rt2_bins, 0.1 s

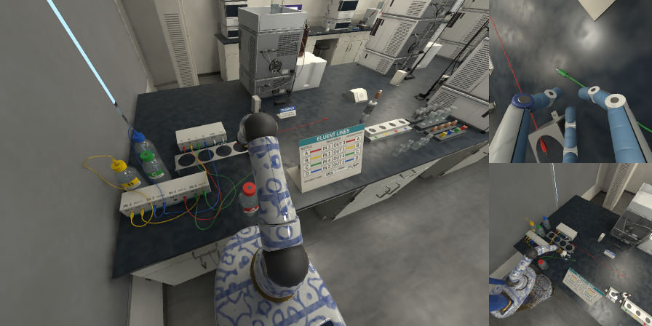R 626 -216 86, 20 -53 -82, -30 77 -57, 30, tips 0 -23 147, 20 12 147, -20 12 147. Base. Camera 14 124 796, 62 -23 -75, -35 -94 0

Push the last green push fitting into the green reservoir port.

0 131 122 122 128 128 128 202 128 128 128 128 128 128 128 128 128 128 128 128
